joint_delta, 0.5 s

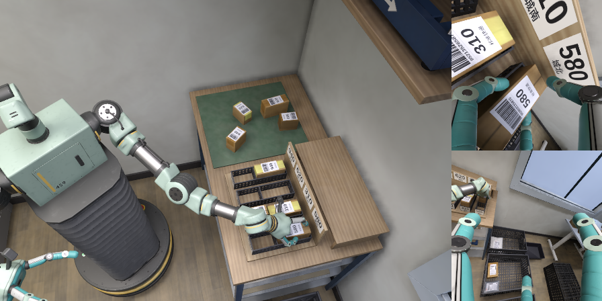R joints 73 56 -27 132 -128 88 -80, 484 -182 483, 73 58 -35, 61 -79 -5, 142, tips 0 -82 147, 71 41 147, -71 41 147. L joints 65 3 38 36 100 66 24, 741 490 108, 40 61 -69, 36 59 73, 62, tips 0 42 146, 33 -19 145, -31 -20 145. Torso joints 384. Base. Camera 883 -16 1317, -40 39 -83, 70 71 -1

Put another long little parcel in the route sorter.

Rm500500500 L500500500498500500502505t500506500i495493499m502494500 B500500500
